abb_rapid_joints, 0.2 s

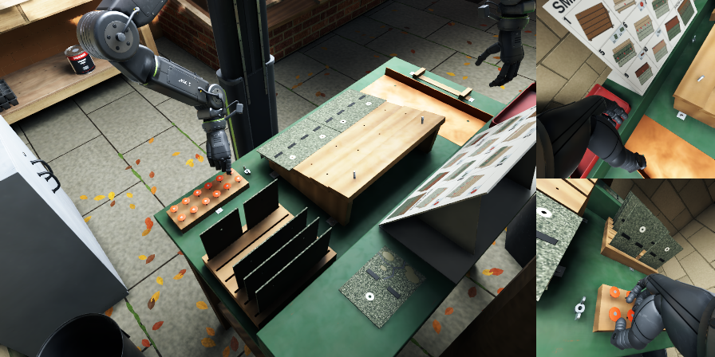R joints 45 71 -123 117 -17 -65 138, 260 -359 876, -1 0 -100, 87 -50 -1, 16, tips 14 19 90, 14 60 91, 5 36 62, -9 34 55, -18 33 50. L joints 55 33 -46 56 62 -74 -8, 616 279 1037, -34 0 -94, -88 34 32, 60, tips 12 -3 105, 18 -75 105, 3 -76 105, -10 -76 102, -23 -76 91. Torso joints 926. Base. Camera 892 -677 1625, -53 38 -76, 65 75 -8
T_ROB_R: MoveAbsJ [45.3,71.4,-123.4,116.6,-16.9,-64.7,138.3], vmax, fine, tool0;
T_ROB_R: g_MoveTo 16.0;
T_ROB_R: Set_thumb [13.9,19.5,90.5];
T_ROB_R: Set_index [14.2,59.6,91.1];
T_ROB_R: Set_middle [5.2,36.5,62.3];
T_ROB_R: Set_ring [-8.5,33.9,55.2];
T_ROB_R: Set_little [-18.0,33.0,49.8];
T_ROB_L: MoveAbsJ [54.6,32.8,-45.7,56.2,62.3,-73.6,-7.7], vmax, fine, tool0;
T_ROB_L: g_MoveTo 60.1;
T_ROB_L: Set_thumb [12.4,-2.8,104.8];
T_ROB_L: Set_index [17.7,-75.3,105.3];
T_ROB_L: Set_middle [3.5,-75.7,105.1];
T_ROB_L: Set_ring [-10.4,-76.4,102.1];
T_ROB_L: Set_little [-22.8,-76.5,91.2];
Set_torso [926.3];
Set_base [0.0,0.0,0.0];

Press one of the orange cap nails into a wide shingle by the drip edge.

T_ROB_R: MoveAbsJ [44.7,70.3,-123.3,115.1,-17.1,-64.5,139.1], vmax, fine, tool0;
T_ROB_R: Set_thumb [13.9,19.4,90.5];
T_ROB_R: Set_index [14.0,59.8,91.7];
T_ROB_R: Set_middle [5.2,36.6,62.8];
T_ROB_R: Set_ring [-7.9,34.0,55.3];
T_ROB_R: Set_little [-17.2,33.1,49.8];
T_ROB_L: MoveAbsJ [54.6,32.8,-45.7,56.1,62.3,-73.6,-7.7], vmax, fine, tool0;
T_ROB_L: g_MoveTo 60.0;
T_ROB_L: Set_thumb [12.6,-3.5,104.7];
T_ROB_L: Set_index [17.7,-75.5,105.3];
T_ROB_L: Set_middle [3.5,-75.8,105.2];
T_ROB_L: Set_ring [-10.4,-76.2,102.1];
T_ROB_L: Set_little [-23.1,-77.9,91.3];
Set_base [0.0,-0.1,0.0];
